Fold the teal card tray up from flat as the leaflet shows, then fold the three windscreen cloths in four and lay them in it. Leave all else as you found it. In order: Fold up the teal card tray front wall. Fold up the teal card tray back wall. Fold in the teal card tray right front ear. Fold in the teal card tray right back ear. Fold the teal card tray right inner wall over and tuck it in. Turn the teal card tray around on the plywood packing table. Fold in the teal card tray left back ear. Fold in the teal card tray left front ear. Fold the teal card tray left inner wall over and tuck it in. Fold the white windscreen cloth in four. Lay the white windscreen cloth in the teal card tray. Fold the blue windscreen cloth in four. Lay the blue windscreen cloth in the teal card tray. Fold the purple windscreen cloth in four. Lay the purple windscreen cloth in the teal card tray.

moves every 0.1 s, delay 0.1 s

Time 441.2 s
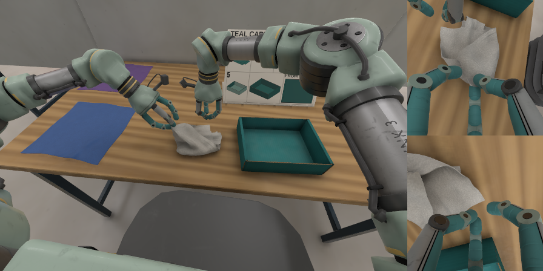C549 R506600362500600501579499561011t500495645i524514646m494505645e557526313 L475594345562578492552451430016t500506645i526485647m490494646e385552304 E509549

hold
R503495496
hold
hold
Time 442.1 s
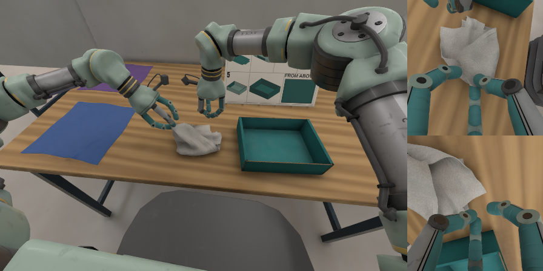C549 R507597361500600500579499561018t500487646i523513646m489506645e558525313 L475594345562578492552451430016t500506645i526485647m490494646e385552304 E509549

R488505508t500487500
R486507510500502500500
R485509510500502500500
R486511510
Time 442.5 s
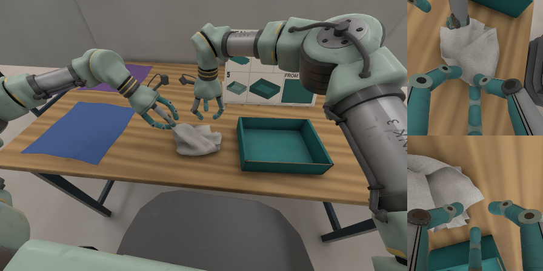C549 R504599364501600500580500560044t500470646i526515646m474515647e551528314 L475594345562578492552451430016t500506645i526485647m490494646e385552304 E509549

R487512509501502500500
R488513506501503500500
R489514504
R491515502
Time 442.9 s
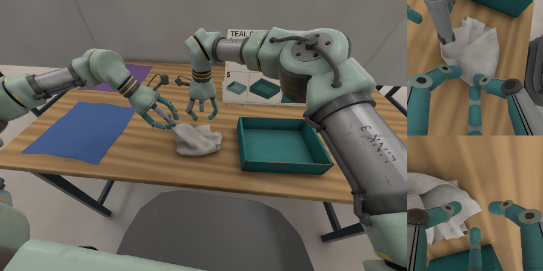C549 R500603367501600500582499558045t500469646i526515646m474516647e545533314 L475594345562578492552451430016t500506645i526485647m490494646e385552304 E509549

R492516501
R493517500
R494518499
R496516499
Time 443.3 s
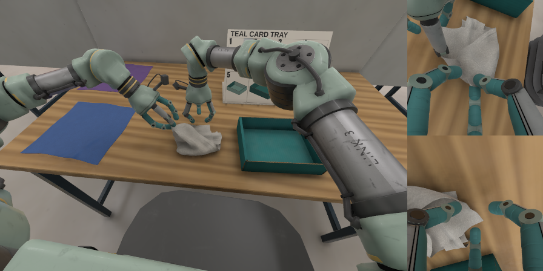C549 R497608367501600500582499557045t500469646i526515646m474516647e542537314 L475594345562578492552451430016t500506645i526485647m490494646e385552304 E509549

R498512498
R499507498
hold
hold
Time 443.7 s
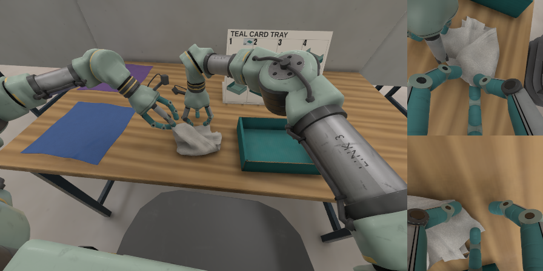C549 R496612368501600501582499557045t500469646i526515646m474516647e541539314 L475594345562578492552451430016t500506645i526485647m490494646e385552304 E509549

hold
hold
R503499496
R505498494500499500500
R508498492500498500500
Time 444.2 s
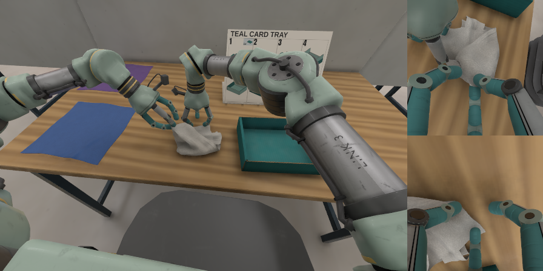C549 R496613367501600501582499557045t500469646i526515646m474516647e542539314 L475594345562578492552451430016t500506645i526485647m490494646e385552304 E509549

R509498491500497501500
R507501492
R505503494500498500500
R503505497
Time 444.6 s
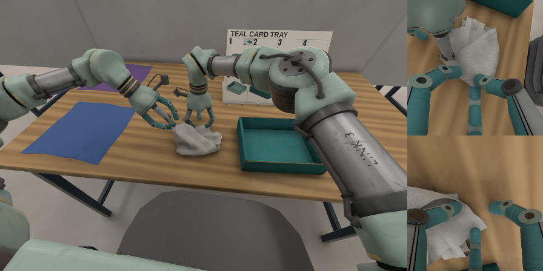C549 R498613365500600501581500559045t500469646i526515646m474516647e546538315 L475594345562578492552451430016t500506645i526485647m490494646e385552304 E509549

R502506498
R501504498
hold
Rt500500501
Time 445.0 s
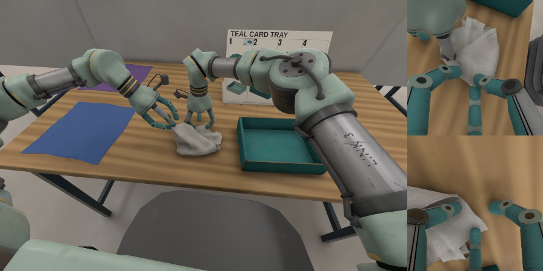C549 R498614365500600501580499560045t500470646i526515646m474516647e546539315 L475594345562578492552451430016t500506645i526485647m490494646e385552305 E509549

R501502499500500500500
hold
Rt500499501
hold
Rt500509501m506496500
Rt500507502m505497501
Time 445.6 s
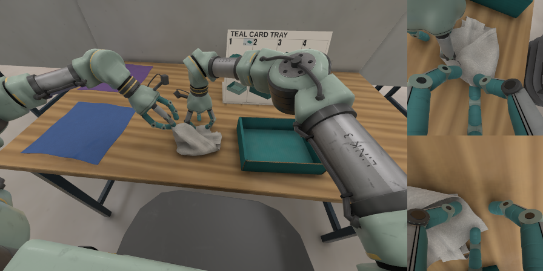C549 R498614366500600500580500560045t500470646i526515646m474515647e546539315 L475594345562578492552451430016t500506645i526485647m490494646e385552305 E509549

Rt500508502m506497501
Rt500510500m507496500
Rt500512498m508495498
Rt500513497m508495498
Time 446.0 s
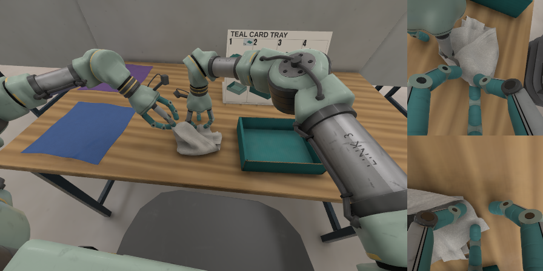C549 R498614366500600500580500560031t500481648i526515646m481511648e546539315 L475594345562578492552451430016t500506645i526485647m490494646e385552305 E509549

Rt500513496m508495497
R502502498t500512496m508495498
Rm508495497 Lm509506495
Rm508495497
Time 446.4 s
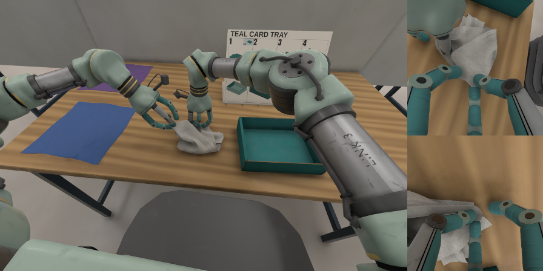C549 R498615365500600500580500560017t500494644i526515646m489507645e546539315 L475594345562578492552451430015t500505645i526485647m490493646e385552305 E509549

hold
Rm508494497
hold
Rm509494496
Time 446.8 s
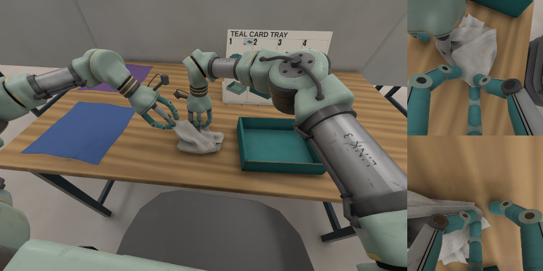C549 R498614365500600500580500560017t500494645i526515646m489507646e546539315 L475594345562578492552451430015t500505645i526485647m490493646e385552305 E509549

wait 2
L500495500
L498491501
R502499498 L495485503501500501500
R502498498 L492479505501499502500
R502495498 L490476506502498506500
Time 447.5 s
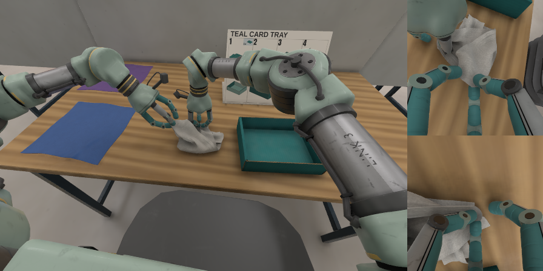C549 R498614365500600500580500560017t500494645i526515646m490507646e546539315 L474592346562578492552451430015t500505645i526485647m491493646e385551305 E509549

R503490498 L489475507503497509500
R507481495m509493495 L490475507504496512500
R511471492 L490475507504496514500
R514464489501501500500 L491476507505495515500
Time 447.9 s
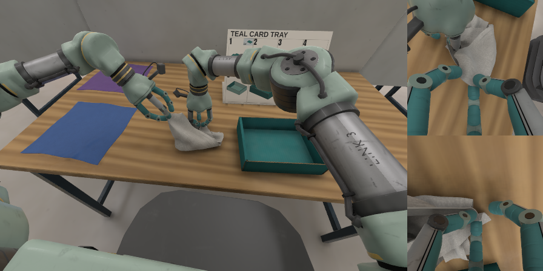C549 R498611364500600500580500560017t500494645i526515646m490508646e548535315 L471585348556583496558458430015t500505645i526485647m491492647e386545305 E509549

R514461488502502500500 L491476507505495515500
R513460487503505500500 L491477507505495515500
R512461487504506500500 L491479507505495515500
R511461487505508499500 L491480507505495516500
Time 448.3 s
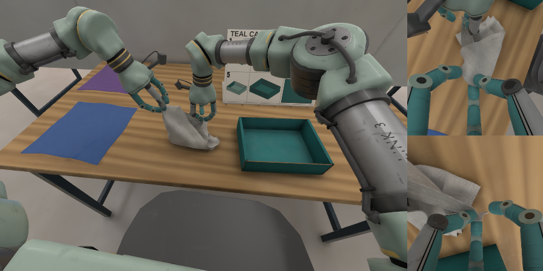C549 R501600361500600502581499558017t500494645i526515646m491508646e554526313 L468579351542590503567471431015t500505645i526485647m491492647e389537307 E509549

R511461487506508499500 L492482507505495516500
R510461486506509499500 L493483507505495516500
R510461486506509500500e513468487 L493484508504495515500
R509462486506509500500 L493486508504495515500
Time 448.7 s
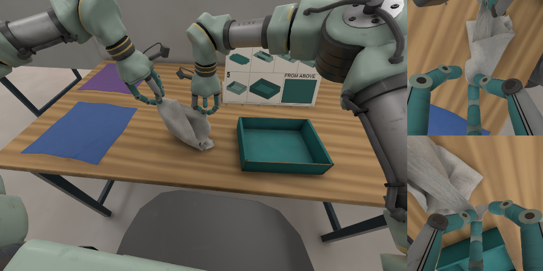C549 R504589358501600508586495551017t500493645i526515646m490508647e559516310 L465575354527596509573485434016t500506645i526485647m491492647e393530309 E509549

R509462486506509500500 L493488508504495515500
R508462486506508500500 L494491507505495515500
R506463486505508500500 L496493506505495514500
R504469488504506500500 L498495505504496512500
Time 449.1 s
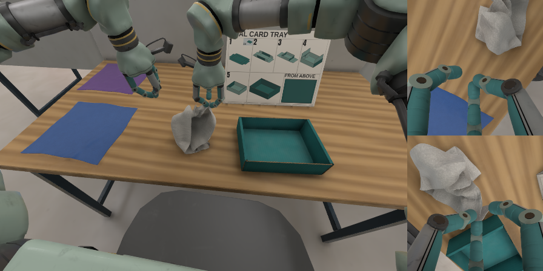C549 R506578355501599514590493543016t500494645i526515646m491508646e563506305 L462572356512598514578499437013t500505645i526485647m494494645e398523310 E509549

R503477490503505499500 L499497503503497509500
R502486494 L499498502
R501492496
hold
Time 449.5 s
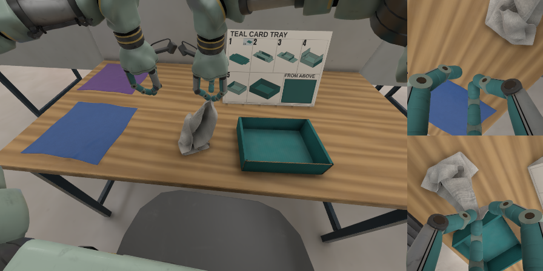C549 R507571352503598517592491538016t500494645i526515646m491508646e563502303 L461571358503599517580508440013t500505645i526485647m494494645e400521311 E509549

hold
hold
hold
hold
hold
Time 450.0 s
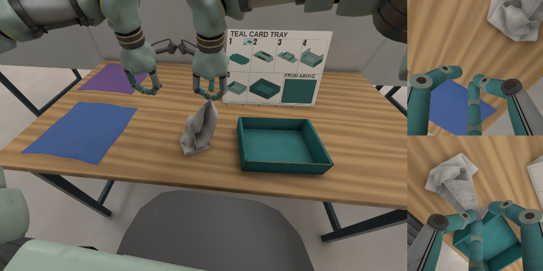C549 R507571352503598517592490538016t500494645i526515646m491508646e563502302 L461571358502598517580509440013t500505645i526485647m494494645e400521311 E509549

hold
R500495498501500501500 L500498498t500502500i495503500m498501500
R499491498503500502500 L498499497499499498500t500518502i496503500m484493502
R498482497506500503500 L495499495498498496500t500528502i504498500m477489502
R497475496508500504500 L492499494497496494500i510494499m476487501
R495469495510500504500 L489500492497495492500t500518500i510494500
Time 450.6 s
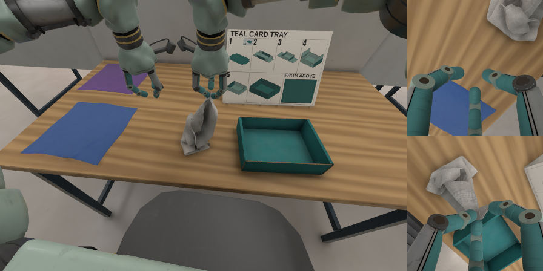C549 R506567352501598522592491538016t500494645i526515646m491508646e565500301 L460571357505599516581505441043t500529647i527485647m476486647e398522310 E509549

R495465495511499504500 L487500492496495491500
R495463495511499505500 L487500491496495490500
R495463495512499505500 L487500491495495490500
R496463495511500505500 L487500491496495491500
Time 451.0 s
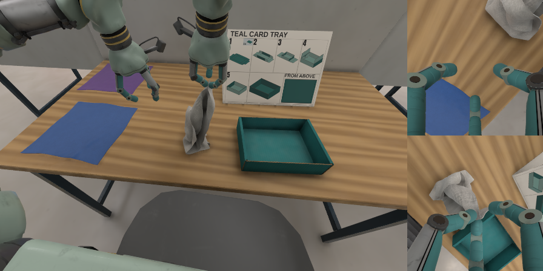C549 R504557351496595532592491537016t500494645i526515646m491508646e568495297 L456571355514598512584495446060t500538647i533481647m467481646e392526307 E509549

R496463495512499505500 L488500491496495491500
R497463495511499505500 L487501491496494491500
R496463494511499506500 L487500492496494490500
R497463495510499506500 L487500492495494490500
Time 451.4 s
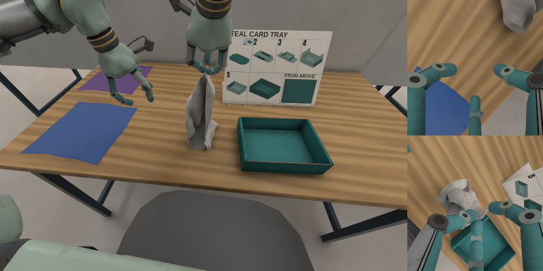C549 R502546350491590543592492537016t500494645i526515646m491508646e571490292 L453572353523597509586484451060t500538647i533481647m467481646e387529303 E509549

R497462495509499507500 L487500492495495490500
R498462495509499508500 L487501491495495491500
R498462495508498509500 L487500491496495491500
R498463495508498509500 L487501491496495491500
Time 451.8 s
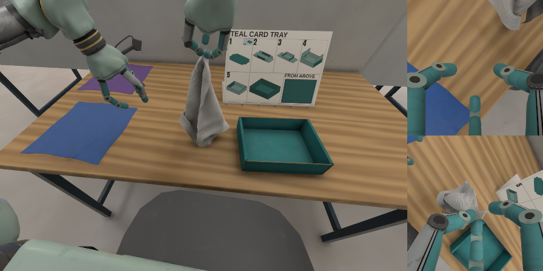C549 R501535349484584551593495537016t500494645i526515646m491508646e574486288 L449572351532595506586473457060t500538647i533481647m467481646e382533299 E509549

R498463495508498509500 L487500491496495490500
R498463495508498509500 L487500491496495490500
R498463495508498509500 L487500491496494490500
R499464496508498509500 L487501491495494491500
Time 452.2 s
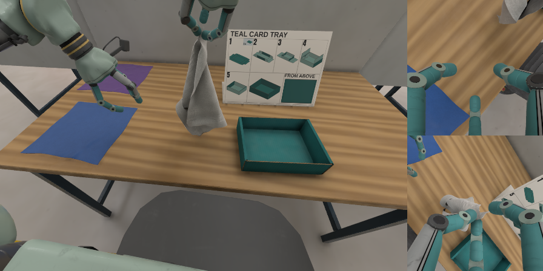C549 R500524349475578557592501539016t500494645i526515646m491508646e579485285 L445573348541591504585463463060t500538647i533481647m467481646e377537294 E509549

R499466496508499508500 L489500492496495491500
R500471496506499507500 L491500493496496493500
R500478497505499505500 L493500495497497495500
R500486497
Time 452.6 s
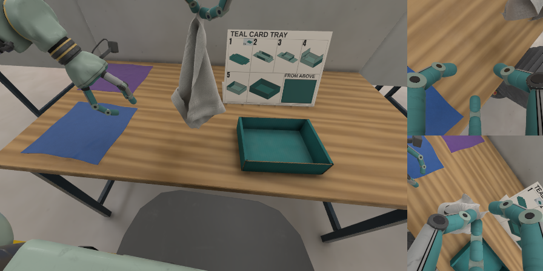C549 R499515348468572562591505541016t500494645i526515646m491508646e582484283 L442573346549587502583454469060t500538647i533481647m467481646e373540290 E509549

hold
hold
hold
hold
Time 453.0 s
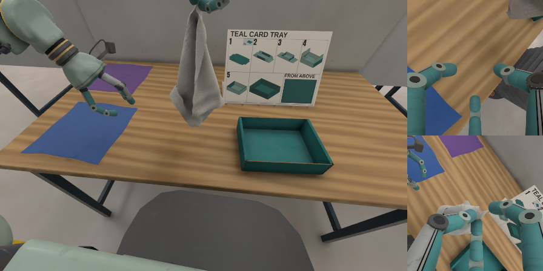C549 R499513348467570563591506541016t500494645i526515646m491508646e582483282 L441573346550587502583453470060t500538647i533481647m467481646e373540289 E509549

hold
hold
hold
hold
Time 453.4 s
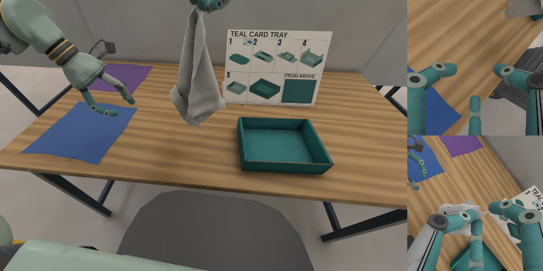C549 R499513348467570563591506541016t500494645i526515646m491508646e582483282 L441573346549587502583453470060t500538647i533481647m467481646e373540289 E509549

hold
hold
hold
hold
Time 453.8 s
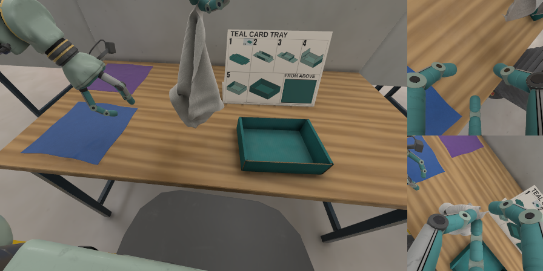C549 R499513348467571563591506541016t500494645i526515646m491508646e582483282 L441573346549587502583453470060t500538647i533481647m467481646e373540289 E509549

hold
hold
hold
hold
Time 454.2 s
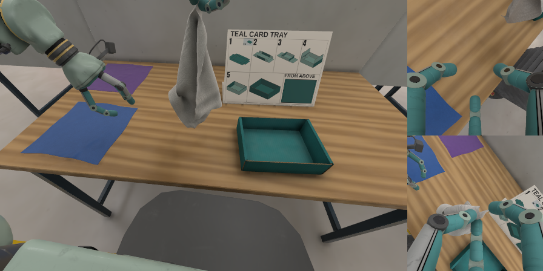C549 R499513348467571563591506541016t500494645i526515646m491508646e582483282 L441573346549587502583453470060t500538647i533481647m467481646e373540289 E509549

hold
hold
hold
hold
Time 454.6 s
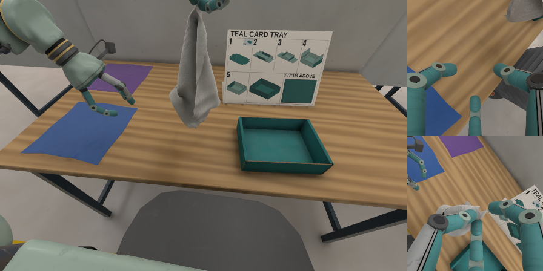C549 R499513348467571563591506541016t500494645i526515646m491508646e582483282 L441573346549587502583453470060t500538647i533481647m467481646e373540289 E509549

hold
hold
hold
hold
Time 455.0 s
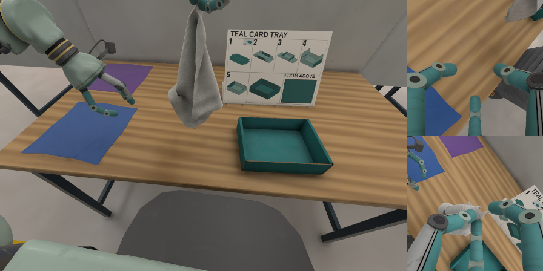C549 R499513348467571563591506541016t500494645i526515646m491508646e582483282 L441573346549587502583453470060t500538647i533481647m467481646e373540289 E509549

hold
hold
hold
hold
